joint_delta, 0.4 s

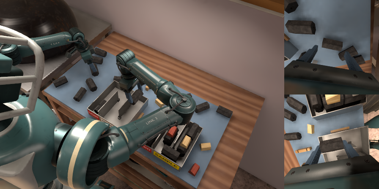R joints 81 42 -85 103 -100 102 -14, 445 -211 142, -5 -20 -98, -96 28 0, 70. L joints 79 17 -90 54 -93 70 -17, 619 98 77, 12 -17 -98, 80 60 0, 87. Torso joints 460. Base. Camera -118 -409 944, 57 17 -80, 30 -95 1

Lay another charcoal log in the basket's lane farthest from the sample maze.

R441491470472445435491495 L475488495474492475492500 B500500500
